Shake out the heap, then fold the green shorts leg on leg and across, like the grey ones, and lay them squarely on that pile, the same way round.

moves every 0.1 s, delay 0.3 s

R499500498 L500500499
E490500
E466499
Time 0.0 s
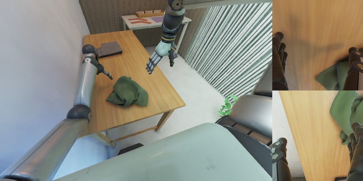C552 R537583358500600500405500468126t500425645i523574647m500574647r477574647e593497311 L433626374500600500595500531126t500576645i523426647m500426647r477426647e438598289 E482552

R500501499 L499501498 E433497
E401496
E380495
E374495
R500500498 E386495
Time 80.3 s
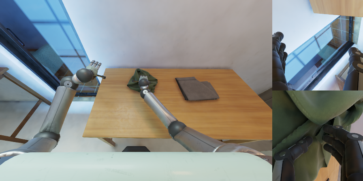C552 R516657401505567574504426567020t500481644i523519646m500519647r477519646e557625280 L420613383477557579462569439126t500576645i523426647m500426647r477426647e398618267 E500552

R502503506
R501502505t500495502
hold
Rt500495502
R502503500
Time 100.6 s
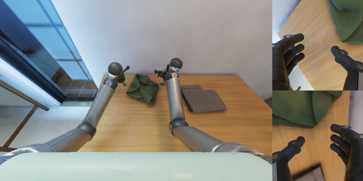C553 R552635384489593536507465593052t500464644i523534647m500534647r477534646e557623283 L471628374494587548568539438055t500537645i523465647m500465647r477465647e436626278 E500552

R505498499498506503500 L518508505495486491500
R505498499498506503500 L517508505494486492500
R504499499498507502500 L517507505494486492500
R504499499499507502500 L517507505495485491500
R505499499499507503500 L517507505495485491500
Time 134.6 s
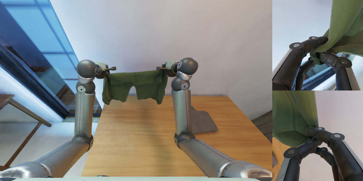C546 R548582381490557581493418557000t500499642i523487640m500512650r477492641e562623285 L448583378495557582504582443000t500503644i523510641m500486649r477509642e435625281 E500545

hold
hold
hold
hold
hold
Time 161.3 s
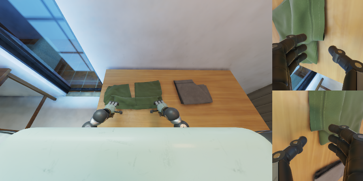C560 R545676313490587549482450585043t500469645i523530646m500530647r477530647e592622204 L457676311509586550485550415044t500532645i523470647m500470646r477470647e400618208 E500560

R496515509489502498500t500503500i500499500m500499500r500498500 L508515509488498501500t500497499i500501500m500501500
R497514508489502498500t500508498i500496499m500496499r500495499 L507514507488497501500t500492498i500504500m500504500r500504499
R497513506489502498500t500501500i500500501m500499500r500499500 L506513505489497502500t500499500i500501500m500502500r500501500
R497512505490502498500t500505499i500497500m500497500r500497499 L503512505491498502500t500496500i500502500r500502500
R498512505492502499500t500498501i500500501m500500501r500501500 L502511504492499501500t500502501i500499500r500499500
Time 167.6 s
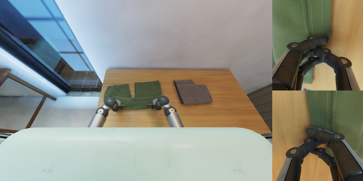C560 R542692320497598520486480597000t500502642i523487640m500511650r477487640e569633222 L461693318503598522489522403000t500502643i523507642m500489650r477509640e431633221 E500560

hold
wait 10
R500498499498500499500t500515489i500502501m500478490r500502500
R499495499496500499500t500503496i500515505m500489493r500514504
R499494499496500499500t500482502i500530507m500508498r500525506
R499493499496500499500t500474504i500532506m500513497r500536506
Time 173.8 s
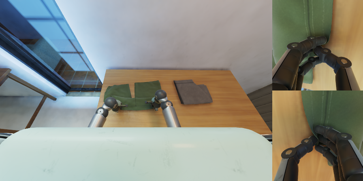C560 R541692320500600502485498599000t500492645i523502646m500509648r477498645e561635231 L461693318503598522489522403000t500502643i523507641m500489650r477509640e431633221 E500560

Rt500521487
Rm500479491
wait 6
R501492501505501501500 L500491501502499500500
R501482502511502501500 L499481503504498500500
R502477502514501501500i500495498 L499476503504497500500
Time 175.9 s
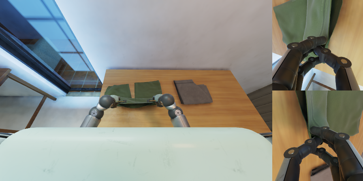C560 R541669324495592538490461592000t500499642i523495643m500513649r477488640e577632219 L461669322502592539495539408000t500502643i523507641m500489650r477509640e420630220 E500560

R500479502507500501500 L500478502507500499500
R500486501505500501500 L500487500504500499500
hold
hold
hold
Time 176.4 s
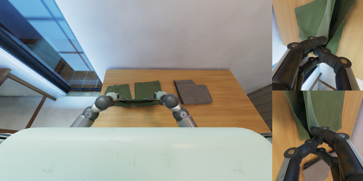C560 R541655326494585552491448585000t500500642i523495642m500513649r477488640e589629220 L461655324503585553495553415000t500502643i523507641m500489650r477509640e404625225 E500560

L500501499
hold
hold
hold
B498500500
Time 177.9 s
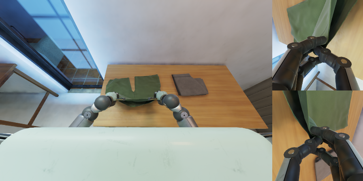C560 R541654328493584553490446584000t500500642i523495642m500513649r477488640e590629224 L461654326503584554495554416000t500502643i523507641m500489650r477509640e403625230 E500560

hold
L501499494
hold
hold
hold
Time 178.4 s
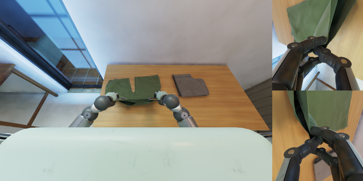C560 R541655326493585553491447584000t500500642i523495642m500513649r477488640e590628220 L461655324503585553496553416000t500502643i523507641m500489650r477509640e403625225 E500560

hold
hold
hold
hold
hold
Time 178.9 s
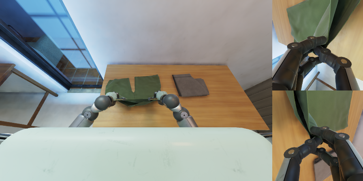C560 R541655326493585552491447584000t500500642i523495642m500513649r477488640e589628220 L461655324503585553495553415000t500502643i523507641m500489650r477509640e403625225 E500560

hold
hold
hold
hold
hold
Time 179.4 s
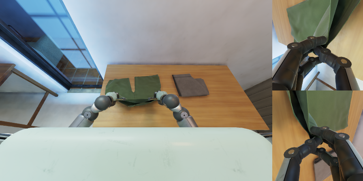C560 R541655326493585553491447584000t500500642i523495642m500513649r477488640e589628220 L461655324503585553495553416000t500502643i523507641m500489650r477509640e403625225 E500560

hold
hold
hold
hold
hold
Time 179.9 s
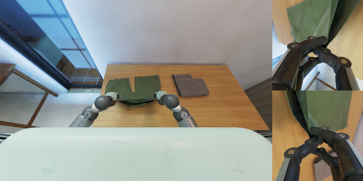C560 R541655326493585553491447584000t500500642i523495642m500513649r477488640e589628220 L461655324503585553495553416000t500502643i523507641m500489650r477509640e403625226 E500560

hold
hold
hold
hold
hold
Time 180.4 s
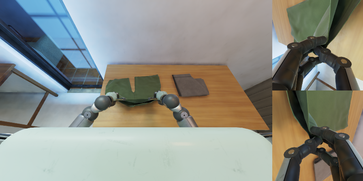C560 R541655326493585553491447584000t500500642i523495642m500513649r477488640e590628220 L461655324503585553495553416000t500502643i523507641m500489650r477509640e403625226 E500560

hold
hold
hold
R500509493498500500500 L500509493498500500500
R501517487497500499500 L501517486496500500500
R501519485496500499500 L501519483496500501500
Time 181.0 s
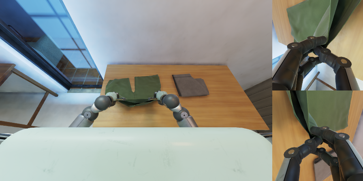C560 R541655326493585553491447584000t500500642i523495642m500513649r477488640e590628220 L461655324503585553495553416000t500502643i523507641m500489650r477509640e403625226 E500560

R502519485496500499500 L501519484496500501500
R501520484496500500500 L500519485496500500500
R502520484496500500500 L501519484496500500500
R501519484496500500500 L500519483496500501500
R501518484495500499500 L500518483495500501500
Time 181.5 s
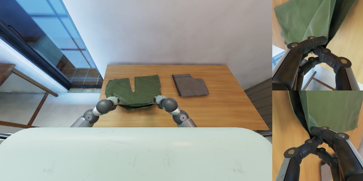C560 R541662320494588548490452587000t500500642i523495642m500513649r477488640e594626218 L461662318503588548495548412000t500502643i523507641m500489650r477509640e399623225 E500560

R501519484495500499500 L501518483495500500500
R501519484496500499500 L501519483495500500500
R501519483495500499500 L500519483495500501500
R501518484495500499500 L500518483495500501500
R500518483494500499500 L500518483495500500500
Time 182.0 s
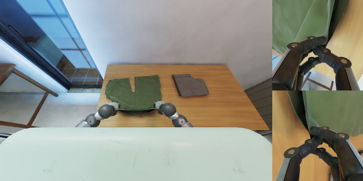C560 R542673311495592539490460591000t500500642i523495642m500513649r477488640e595624214 L462673309502592539495540408000t500501643i523507641m500489650r477509640e398621221 E500560

R501517483494499499500 L500518483494500500500
R501518482494499500500 L500518483494500500500
R501517483494500499500 L500517483494500501500
R501517483494500499500 L500517483494501501500
R501516484494500499500 L501517484494501500500
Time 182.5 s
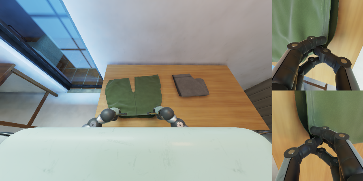C560 R543683302496595529489470595000t500500642i523495642m500513649r477488640e593624210 L462683300502596530495530405000t500501643i523507641m500489650r477509640e402622216 E500560

R501511489 L500510490496500500500
Ri500495497
L500501499
hold
hold
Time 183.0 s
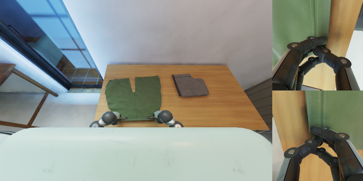C560 R543690295498598521489479597000t500500642i523496643m500513649r477488640e589624206 L462690293501598521494521402000t500501643i523507641m500489650r477509640e409623209 E500560

R500501499498499500500 L500502496499499500500
R500502498497499500500 L500503491498498500500
R499503498497498500500 L500503489497498500500
R500503498497498499500 L500503489497498500500
R500503498497499499500 L501503490497498501500
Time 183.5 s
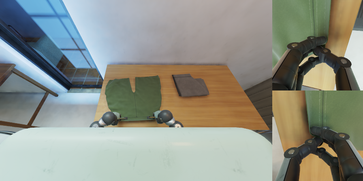C560 R542690295497598519488481597000t500500642i523496643m500513649r477488640e587624205 L462690291501598520496520402000t500501643i523507641m500489650r477509640e409623208 E500560

R500503499497498499500 L501503491497498501500
L500503494
hold
hold
hold
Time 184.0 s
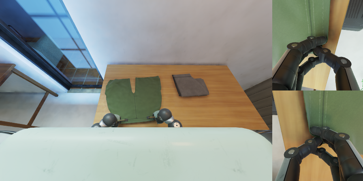C560 R542691294498599514485486598000t500500642i523496643m500513649r477488640e580626204 L462691286500599514499514401000t500501643i523507642m500489650r477509640e411623206 E500560

Rt500514490i500498498m500480491r500503501 Lt500484489i500501499m500522490r500497501
Rt500498498i500512502m500494495r500518505 Lt500501497i500487503m500507495r500483505
Rt500478503i500524504m500509498r500534507 Lt500521502i500472505m500489498r500469507
Rt500475504i500529504m500514498r500536506 Lt500528502i500468504m500484497r500467505
Rt500469504i500523503m500516499r500529503 Lt500530503i500475502m500483497
Rt500482502i500513501m500510500r500516501 Lt500517501m500489498
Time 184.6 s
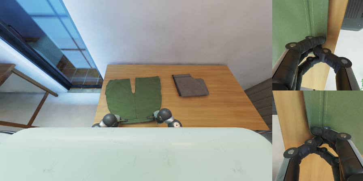C560 R542691294498599514485486598000t500499641i523501643m500514648r477496642e579626204 L462692286500599514499514401000t500502642i523501643m500488649r477501643e411623206 E500560

Rt500491500m500504500r500506500 Lt500507500i500495500m500496500
Lt500501500
Rr500499500
hold
hold
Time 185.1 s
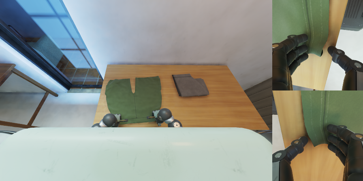C560 R543691294498599514485486598040t500470645i523527647m500528647r477529647e579626204 L462692286500599514499514401040t500530645i523472646m500472647r477473647e411623206 E500560

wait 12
R500501500
R500498500 L500498499
R501486498502500500500e504496494 L499486498501500500500e495495495
R503476496503500501500e511493492 L498475496503500500500e486492497
R505474497503500501500e510494493 L496473496503500500500e482491499
R507474497503500501500e507495492 L492477500503500500500e486493498
R510478500e501496492 L490480500
R514482503502500500500e491498492 L487481502502500500500
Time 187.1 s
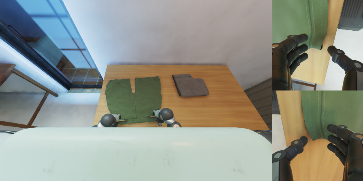C560 R543685294497599516485484597040t500470645i523528647m500528647r477528647e580625203 L461684285500599517499517401040t500530645i523472646m500472647r477473647e408621204 E500560

R518483505502500500500e479500490 L484482505503499500500
R522484507502500500500e470501492 L480483507
R525484508502500499500e463503496 L476485508502500500500
R529486510502501499500e458504503 L473487509502500501500
R534489511502501500500e460507513 L470488511503500501500
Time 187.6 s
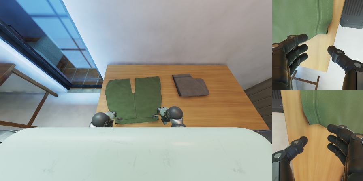C560 R551673295496598521485479597040t500470645i523528647m500528647r477528647e575623197 L454673287500598521500521402040t500530645i523472646m500472647r477473647e409618197 E500560

R536491513502500500500 L466491514e563508500
R540494515e477512530 L463494515502500501500e560512516
R538497515501500499500e496513531 L466497515502500501500e540513524
R523499510e506509519 L479500509e516509517
R508500503e509503505 L492501503e497504505
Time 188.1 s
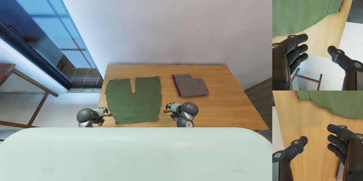C560 R566666301496597524485475596040t500470645i523528647m500528647r477528647e550626201 L441666292501597524500524403040t500530645i523472646m500472647r477473647e442620189 E500560

Re508500499 Le490501499
hold
R500501499
hold
L500501501e491501500
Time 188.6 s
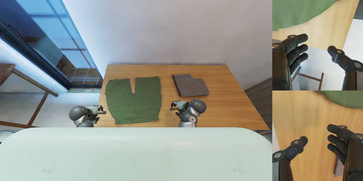C560 R576665305496597525485475596040t500470645i523528647m500528647r477528647e548629209 L431665295500597526499526403040t500530645i523472646m500472647r477473647e454624196 E500560

Re502500500 Le487501500
hold
hold
hold
hold
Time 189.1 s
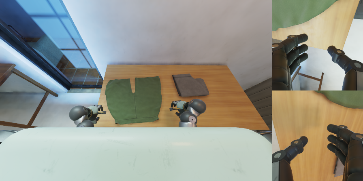C560 R576665305496597525485475596040t500470645i523528647m500528647r477528647e548629209 L431665296500597526499526403040t500530645i523472646m500472647r477473647e451624195 E500560

Re504501500
Re510501499
Re512501499
hold
hold
hold
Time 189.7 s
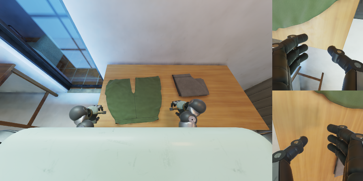C560 R576665305496597525485475596040t500470645i523528647m500528647r477528647e550630209 L431665296500597526500526403040t500530645i523472646m500472647r477473647e451624195 E500560

B500499504
B501498512
B503496524
B505495535
B506493545
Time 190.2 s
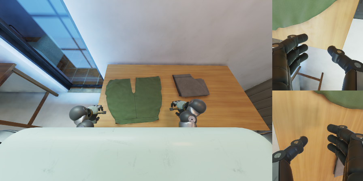C560 R576665305496597525485475596040t500470645i523528647m500528647r477528647e551630209 L431665296500597526500526403040t500530645i523472646m500472647r477473647e451624195 E500560

B508491554
B509490562
B510489569
B510489573
R500501500 B510489576
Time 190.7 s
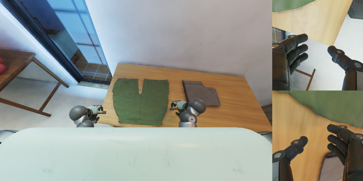C560 R576665305496597525485474596040t500470645i523528647m500528647r477528647e551630209 L431665296500597526499526403040t500530645i523472646m500472647r477473647e451624195 E500560

B511488579
B511488578
B511488576
B510489572
B509490566
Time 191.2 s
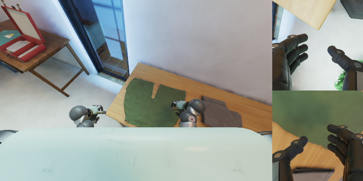C560 R576665305496597525485475596040t500470645i523528647m500528647r477528647e550630207 L431665296500597526499526403040t500530645i523472646m500472647r477473647e450624196 E500560

B508491560
B507492552
B506493543
B505495532
B503497521
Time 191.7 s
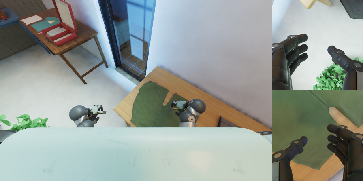C560 R576665305496597525485475596040t500470645i523528647m500528647r477528647e551630209 L431665296500597526500526403040t500530645i523472646m500472647r477473647e451624195 E500560

B501498510
hold
hold
hold
hold
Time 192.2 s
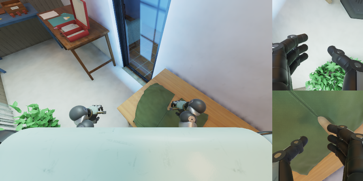C560 R576665305496597525485475596040t500470645i523528647m500528647r477528647e551630209 L431665296500597526500526403040t500530645i523472646m500472647r477473647e451624195 E500560

hold
E486501
E462504
E438507
E431508
E447506
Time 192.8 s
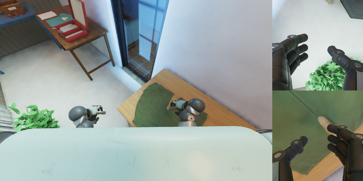C560 R574665307496597525482475595040t500470645i523528647m500528647r477528647e552630210 L429665294499597526502526403040t500530645i523472646m500472647r477473647e452624194 E498560

hold
hold
hold
hold
hold
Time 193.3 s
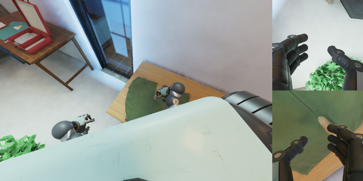C562 R551664324489597523457475587040t500470645i523528647m500528647r477528647e556629226 L416664272492597525528526408040t500530645i523472646m500472647r477473647e465623182 E483562

hold
R491504513499497499500i500498500m500499500r500499500 L512504504499495499500m500501500r500501500
R481507527498494498500t500501500 L525507507498490498500t500499500
R477508533497494498500t500505499i500497499m500497499r500497499 L529509507497489497500t500495500i500502500m500503500r500502500
R477509532497494498500t500501500i500499500m500499500r500499500 L529509508497488497500t500499500i500501500m500501500r500501500
R477509532498493498500t500504499i500498499m500498499r500498499 L530509509498488497500t500498500m500501500r500501500
R477508532498493498500t500500501i500501500m500499500r500500501 L531509508498488497500i500501500
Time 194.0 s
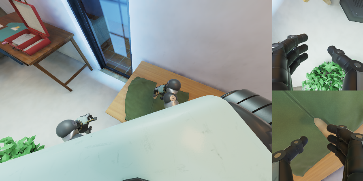C562 R546666331489597521452477585040t500470645i523526647m500528647r477527647e560631234 L420665274491597523536524410039t500530645i523472646m500473647r477473647e452623177 E482562

R478507531498494498500 L532508507497488496500
R478508531498493499500i500501500 L531508507497488497500
R478508531498493499500 L531508508498488497500
R477508531498493498500r500500499 L530509507498489497500
R478508530498494498500 L530508507497489496500
